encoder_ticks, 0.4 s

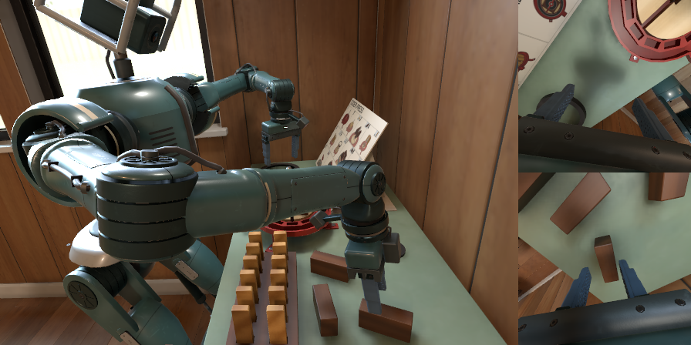R joints 93 35 -106 88 -96 72 68, 545 -180 77, 17 -3 -99, 23 97 1, 45. L joints 111 73 -109 134 -83 93 13, 303 287 154, -8 7 -99, -73 -69 1, 91. Torso joints 330. Base. Camera 487 -607 480, -26 89 -38, 97 24 -10
3106,2445,845,3047,954,2865,2825,45,3312,2881,804,3578,1101,3101,2200,91,330,0,0,2048

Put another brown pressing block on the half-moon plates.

3102,2439,842,3041,947,2866,2849,45,3331,3183,856,3558,1055,3186,2096,91,331,0,0,2048
